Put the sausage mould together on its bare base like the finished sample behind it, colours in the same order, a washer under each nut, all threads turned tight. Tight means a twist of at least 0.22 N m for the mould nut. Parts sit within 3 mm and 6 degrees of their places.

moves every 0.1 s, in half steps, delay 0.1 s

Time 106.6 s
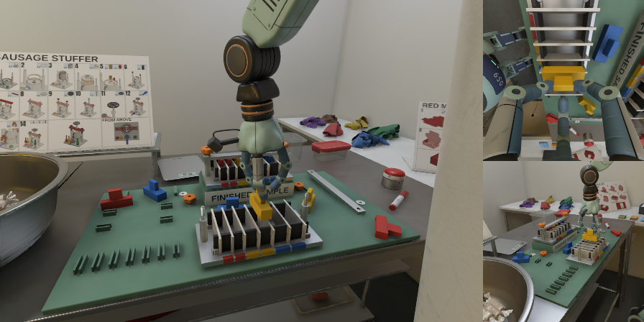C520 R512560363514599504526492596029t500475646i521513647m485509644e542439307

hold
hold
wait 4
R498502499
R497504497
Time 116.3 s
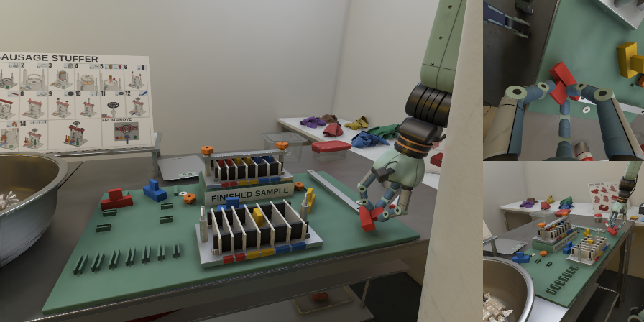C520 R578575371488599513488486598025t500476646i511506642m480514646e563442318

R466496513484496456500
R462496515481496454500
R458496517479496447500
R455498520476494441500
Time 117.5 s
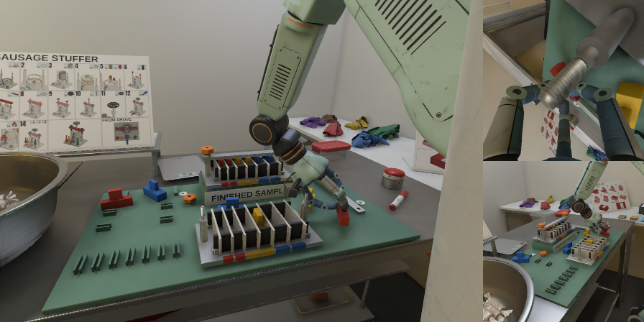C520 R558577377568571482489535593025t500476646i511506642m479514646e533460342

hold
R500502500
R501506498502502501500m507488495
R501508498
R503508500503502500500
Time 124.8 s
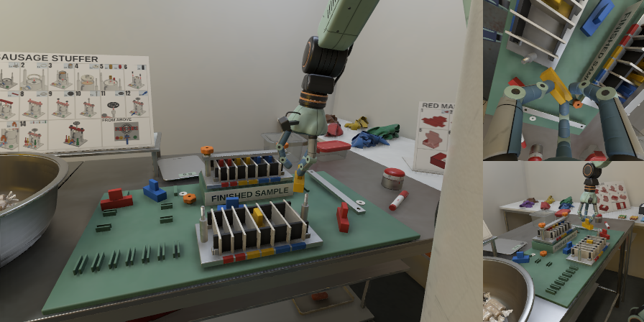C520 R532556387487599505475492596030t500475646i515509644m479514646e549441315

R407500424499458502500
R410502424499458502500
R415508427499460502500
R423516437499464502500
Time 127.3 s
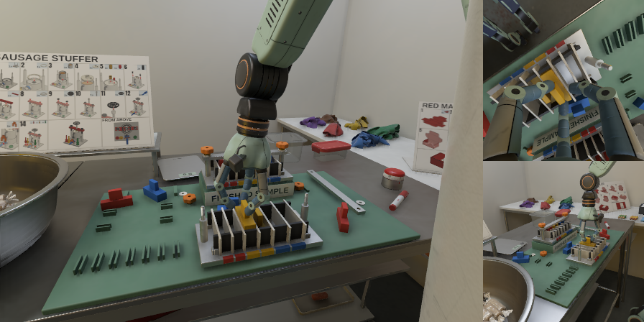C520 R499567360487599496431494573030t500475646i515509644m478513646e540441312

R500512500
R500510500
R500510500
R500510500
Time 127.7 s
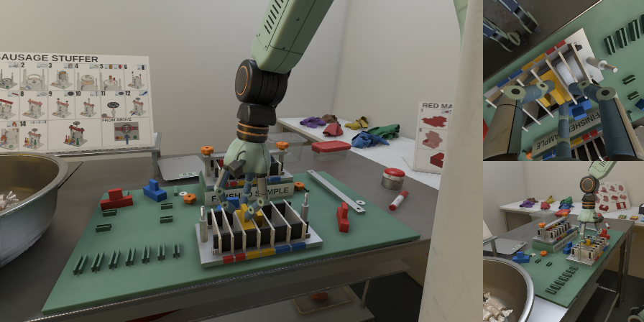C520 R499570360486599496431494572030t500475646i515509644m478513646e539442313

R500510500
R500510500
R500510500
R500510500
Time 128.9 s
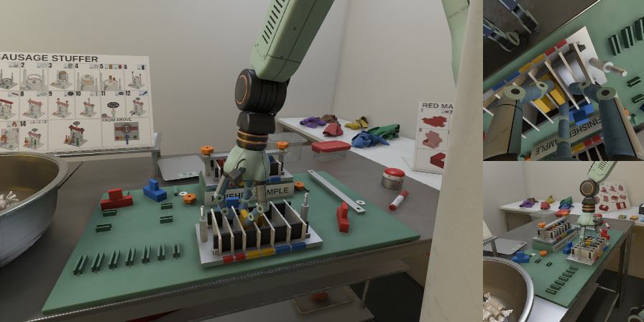C520 R499573360487599496431494573032t500474646i516510644m477514646e538443316

hold
R500496500
R500478500m501500500
R499458504501498498500i503502501
R496450527508490496500
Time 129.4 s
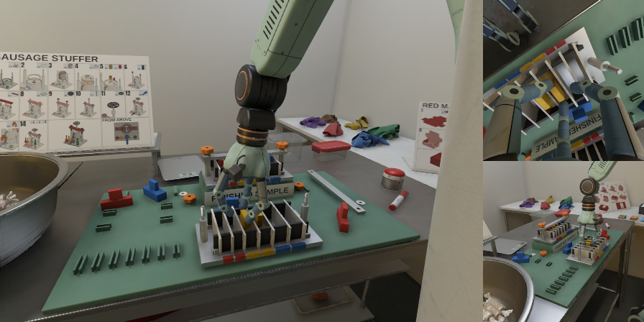C520 R499570360487599496431494572034t500473646i517510644m476514646e538442315

R488454555514478493500i504502501m499500500
R482472579517470488500t500499500i504502501
R480492594521464486500i504502501
R482518586519468487500i503502501
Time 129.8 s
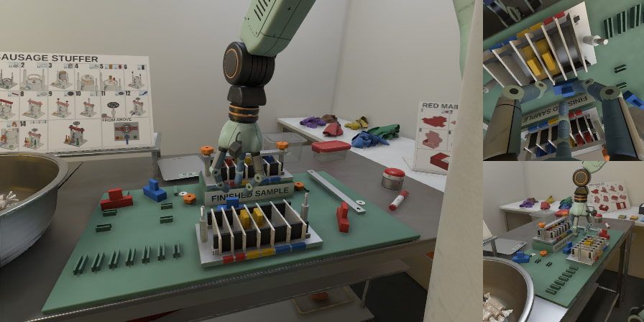C520 R496562373493600505419491558038t500472646i522513645m476514646e539442314

R487534567516474487500i502501501
R491542539511484493500
R497540516
R500524503503500500500
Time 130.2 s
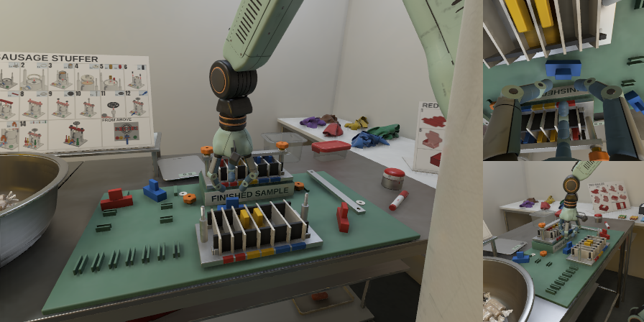C520 R494569386499599513410493543040t500472646i524514646m476514646e532448323

R500508500
hold
hold
hold
R500512500
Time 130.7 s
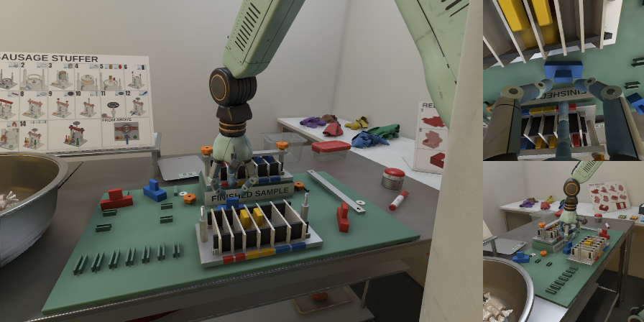C520 R494571386499599514410493543040t500472646i524514646m476514646e531449325

R500524500500498500500
R500528503
R500524503
R500514503
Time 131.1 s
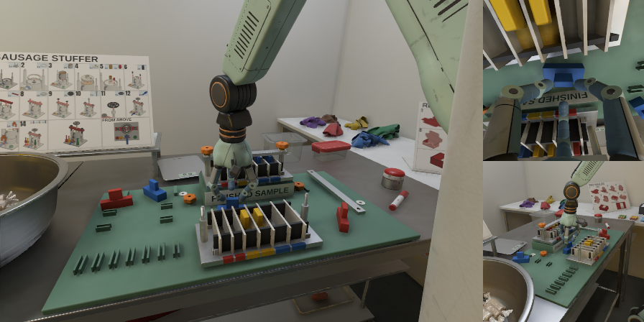C520 R494575386499599514410493542040t500472646i524514646m476514646e530451327

R500504500
hold
hold
Rt500504500i496498500m504498500
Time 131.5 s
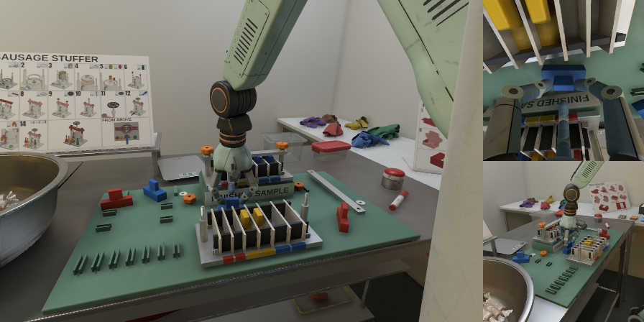C520 R494577387499599514410493543040t500472646i524514646m476514646e529452328

hold
Rt500504500m503498500
Rt500501499i497498498m502498499
Rt500504498i494495497m504497498
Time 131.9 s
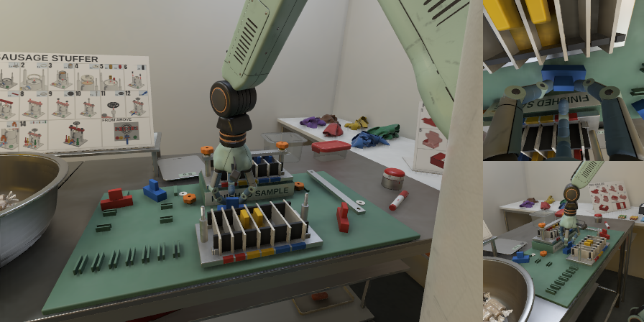C520 R494577386499599514410493543035t500474647i522514647m479512646e529452328

hold
Rt500506498i494495498m505498498
Ri495495498
R500496500
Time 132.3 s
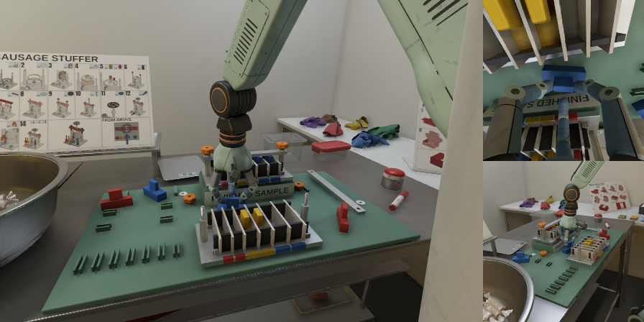C520 R494577387499599514410493543030t500475646i520514646m484510644e529452328

R500476500500502500500t500505499i496494498
R504450498500504500500
R509424492498514499500
R517412486497528500500
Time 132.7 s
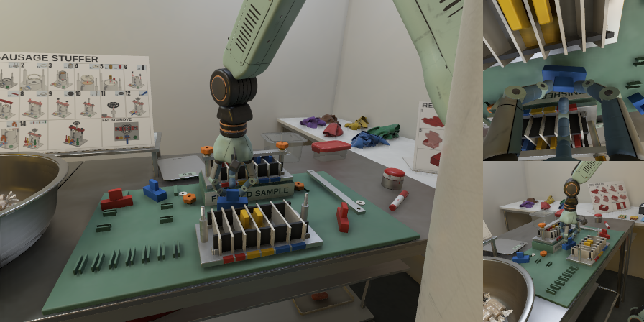C520 R494570386499599514411493545029t500475646i520514646m485509644e531449325

R529428477497546500500
R538456469497558500500i496493498
R539480468497562500500
R541494466497564500500
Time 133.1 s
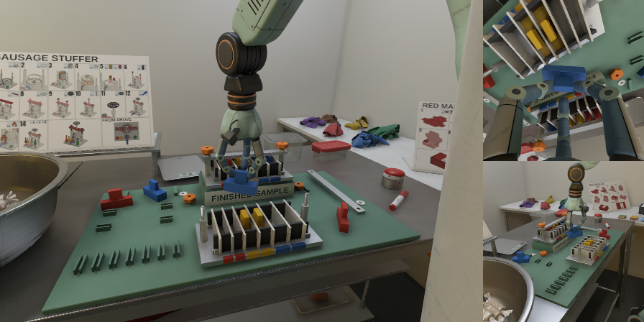C520 R501556380503599512433493574029t500475646i521514646m485509644e538443315

R541500466497564500500
R541500466498564499500
R541500466500566497500
R539502465501564498500
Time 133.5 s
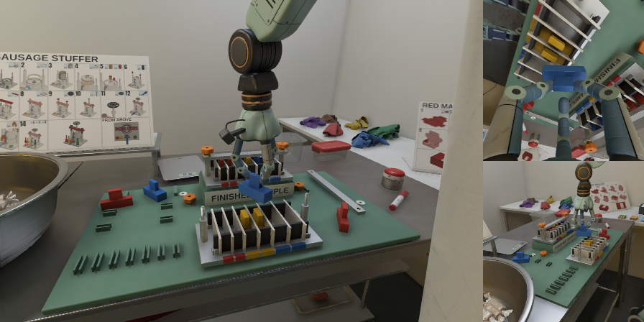C520 R510556373508599508477494597029t500475646i521513646m485509644e542440310

R537508468501560498500
R534514471503554497500
R525524479501538496500
R514528489500522497500
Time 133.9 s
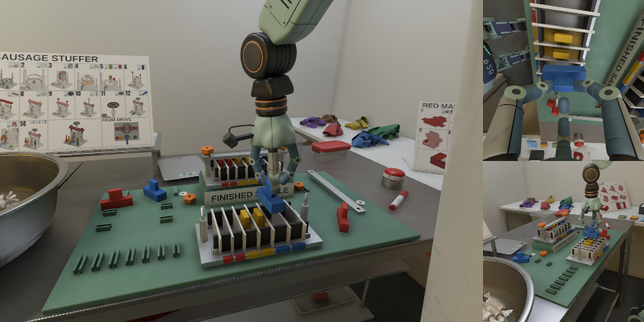C520 R518558366512599505519493598029t500475646i521513646m485509644e544438306

R507520495500510500500i496492498
hold
R500500500500500500500
hold
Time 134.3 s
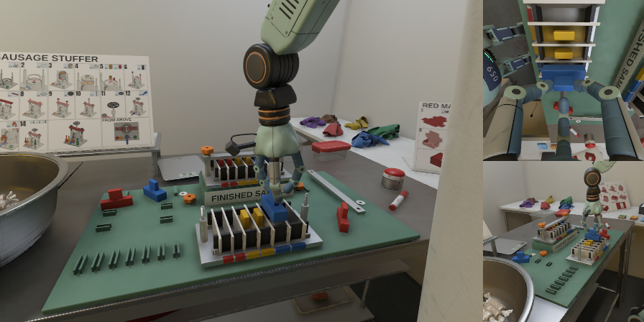C520 R520562365513599504526493596030t500475646i522513647m485509644e544439308

hold
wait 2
R500502500
R497506500500502497500
R497508500
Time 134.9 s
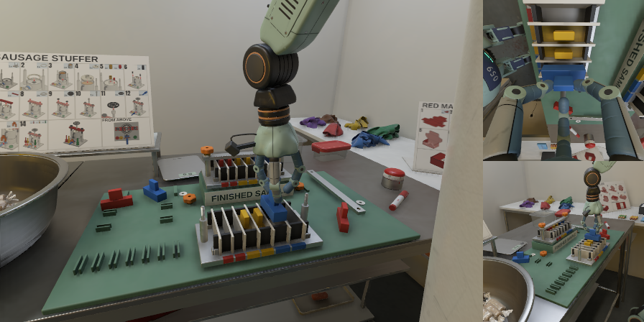C520 R520562365513599504526493596030t500475646i522512647m485509644e543439308

R497510500
R500510500
R500510500
R500510500
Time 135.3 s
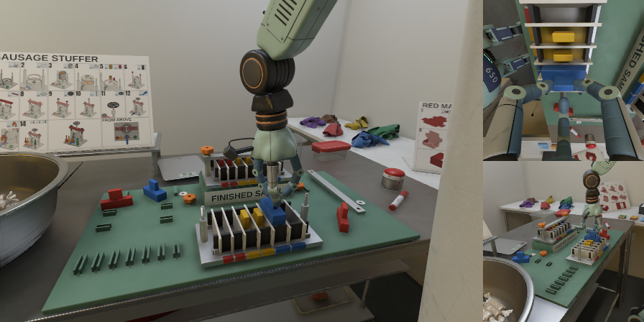C520 R519564365515599504526493596030t500475646i522512647m485509644e542440310

R500510500
R501510498
R501510498
R500510500
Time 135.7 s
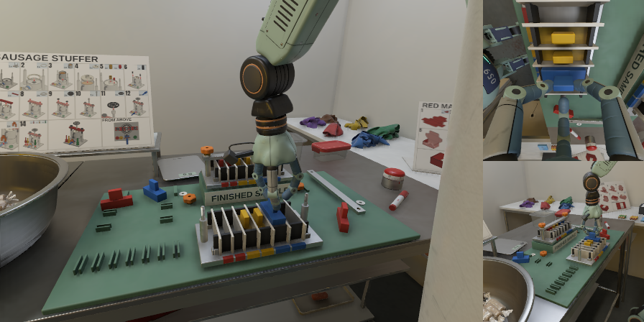C520 R519566365515599504526493596030t500475647i522512647m485509644e541441311

R500510500
R500510500
R500510500
R500510500
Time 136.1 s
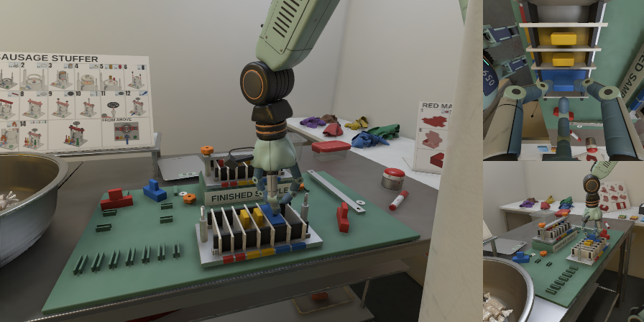C520 R519569365515599504526493596030t500475646i522512647m485509644e540441313

R500510500i494494497
R500510500
R500510500
R500510500
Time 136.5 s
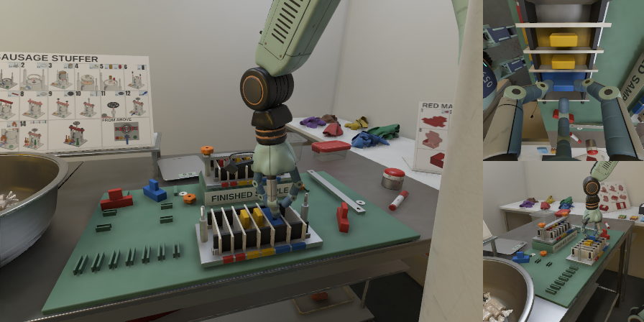C520 R519571365515599504526493596030t500475646i522513647m485509644e540442314

R500510500
R500508500
hold
hold
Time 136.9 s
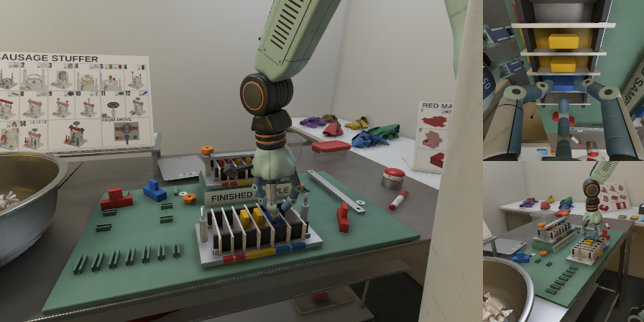C520 R519573365515599504526493596030t500475646i522513647m485509644e539443316

Rt500504498i496495498
Rt500501499i499498499
Rt500499500i501501500m499501500
Rt500497500i503501500m497502500
Ri502501500
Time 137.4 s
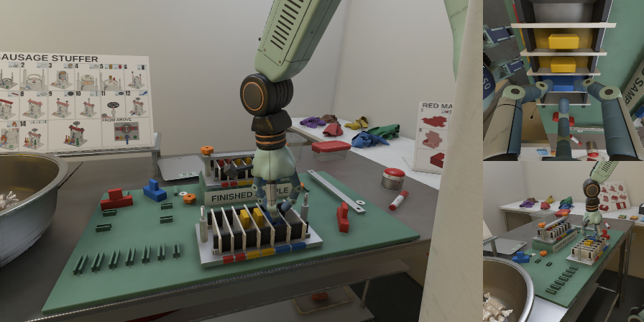C520 R519573365515599504526493596031t500474646i522513647m485509644e539443316

hold
R500496500m497502501
R500474500m495502502
R506450502499498502500m495502502
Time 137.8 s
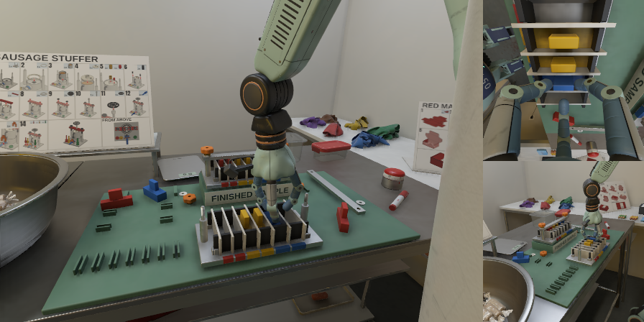C520 R519573365515599504526493596036t500471646i524514647m482511644e539443316

R532436508500488510500m496502502
R563434515500478518500m497501501
R587458520501470524500m498501501
R598484523503464528500
